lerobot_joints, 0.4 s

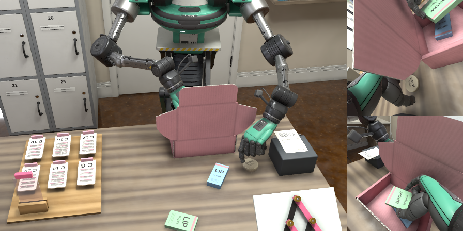R joints 54 25 -54 91 55 -61 33, 533 36 109, -16 36 -92, 91 42 0, 34, tips 15 14 125, 15 81 126, 6 45 63, -10 43 56, -22 42 51. L joints 57 26 -36 54 68 -66 -56, 648 212 48, 11 6 -99, -52 86 0, 44, tips 15 -6 125, 15 -87 126, 6 -44 74, -10 -40 66, -21 -39 59. Torso joints 309. Base. Camera 1628 -25 937, -80 -2 -60, -3 100 0
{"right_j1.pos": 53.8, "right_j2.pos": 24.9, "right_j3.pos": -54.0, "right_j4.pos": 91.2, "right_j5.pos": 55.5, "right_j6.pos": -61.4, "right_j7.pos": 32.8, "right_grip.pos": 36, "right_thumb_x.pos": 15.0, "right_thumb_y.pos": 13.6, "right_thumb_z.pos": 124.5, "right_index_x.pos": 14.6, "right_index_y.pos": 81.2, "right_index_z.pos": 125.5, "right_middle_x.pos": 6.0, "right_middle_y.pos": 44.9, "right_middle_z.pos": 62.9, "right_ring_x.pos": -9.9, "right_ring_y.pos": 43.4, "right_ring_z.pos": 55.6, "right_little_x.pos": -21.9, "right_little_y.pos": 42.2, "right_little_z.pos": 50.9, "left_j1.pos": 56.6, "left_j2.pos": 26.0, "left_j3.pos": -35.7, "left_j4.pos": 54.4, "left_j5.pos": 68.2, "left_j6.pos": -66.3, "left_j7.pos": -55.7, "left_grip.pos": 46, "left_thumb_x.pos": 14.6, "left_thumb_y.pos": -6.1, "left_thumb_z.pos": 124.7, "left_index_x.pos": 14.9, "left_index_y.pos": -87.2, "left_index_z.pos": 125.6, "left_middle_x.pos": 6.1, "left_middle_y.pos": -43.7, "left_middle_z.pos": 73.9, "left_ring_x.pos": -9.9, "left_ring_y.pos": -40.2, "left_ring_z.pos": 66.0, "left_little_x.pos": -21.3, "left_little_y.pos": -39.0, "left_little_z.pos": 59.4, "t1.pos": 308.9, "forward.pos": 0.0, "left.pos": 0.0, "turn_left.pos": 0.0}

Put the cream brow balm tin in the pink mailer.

{"right_j1.pos": 53.8, "right_j2.pos": 24.9, "right_j3.pos": -54.0, "right_j4.pos": 91.2, "right_j5.pos": 55.5, "right_j6.pos": -61.4, "right_j7.pos": 32.8, "right_grip.pos": 20, "right_thumb_x.pos": 16.2, "right_thumb_y.pos": 25.0, "right_thumb_z.pos": 123.5, "right_index_x.pos": 16.3, "right_index_y.pos": 69.9, "right_index_z.pos": 124.8, "right_middle_x.pos": 6.0, "right_middle_y.pos": 44.9, "right_middle_z.pos": 62.9, "right_ring_x.pos": -10.0, "right_ring_y.pos": 43.7, "right_ring_z.pos": 55.4, "right_little_x.pos": -21.5, "right_little_y.pos": 42.2, "right_little_z.pos": 50.9, "left_j1.pos": 56.1, "left_j2.pos": 25.7, "left_j3.pos": -35.9, "left_j4.pos": 53.8, "left_j5.pos": 68.0, "left_j6.pos": -65.4, "left_j7.pos": -57.0, "left_grip.pos": 46, "left_thumb_x.pos": 14.6, "left_thumb_y.pos": -6.2, "left_thumb_z.pos": 124.7, "left_index_x.pos": 14.9, "left_index_y.pos": -87.4, "left_index_z.pos": 125.6, "left_middle_x.pos": 6.1, "left_middle_y.pos": -43.6, "left_middle_z.pos": 73.6, "left_ring_x.pos": -10.0, "left_ring_y.pos": -40.2, "left_ring_z.pos": 66.2, "left_little_x.pos": -21.0, "left_little_y.pos": -39.0, "left_little_z.pos": 59.4, "t1.pos": 309.0, "forward.pos": 0.0, "left.pos": 0.1, "turn_left.pos": 0.0}
